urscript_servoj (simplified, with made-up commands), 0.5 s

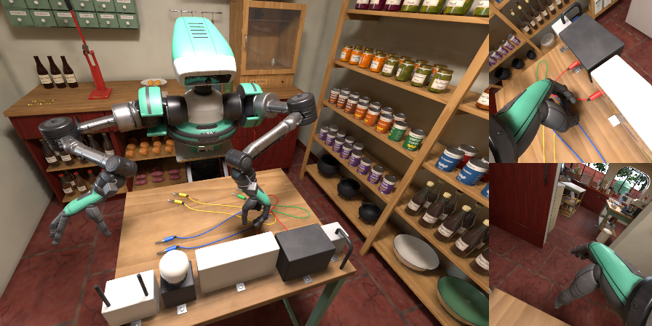R joints 81 78 -73 124 -141 109 -51, 477 -415 105, 31 -14 -94, 5 -98 17, 96, tips 15 -12 123, 21 106 124, 4 106 125, -13 107 122, -28 104 102. L joints 119 22 -110 92 -88 91 -24, 539 62 90, 13 -32 -94, -7 -95 31, 23, tips 15 -27 124, 24 -66 125, 6 -66 125, -10 -41 65, -22 -39 60. Torso joints 207. Base. Camera 980 -131 658, -77 28 -58, 30 95 5
right: servoj([1.4164, 1.3570, -1.2748, 2.1655, -2.4632, 1.8979, -0.8981])
right: rq_move(0)
right: set_thumb([0.015, -0.012, 0.123])
right: set_index([0.021, 0.106, 0.124])
right: set_middle([0.004, 0.106, 0.125])
right: set_ring([-0.013, 0.107, 0.122])
right: set_little([-0.028, 0.104, 0.102])
left: servoj([2.0755, 0.3831, -1.9168, 1.5973, -1.5275, 1.5873, -0.4202])
left: rq_move(193)
left: set_thumb([0.015, -0.027, 0.124])
left: set_index([0.024, -0.066, 0.125])
left: set_middle([0.006, -0.066, 0.125])
left: set_ring([-0.010, -0.041, 0.065])
left: set_little([-0.022, -0.039, 0.060])
set_torso([0.207])
set_base([0.000, 0.000, 0.0000])

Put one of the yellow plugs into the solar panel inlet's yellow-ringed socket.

left: servoj([2.1977, 0.3481, -1.9112, 2.0377, -1.7785, 1.5330, -0.4694])
left: rq_move(192)
left: set_thumb([0.015, -0.028, 0.124])
left: set_index([0.024, -0.065, 0.125])
left: set_ring([-0.010, -0.040, 0.066])
set_base([0.000, 0.000, 0.0006])
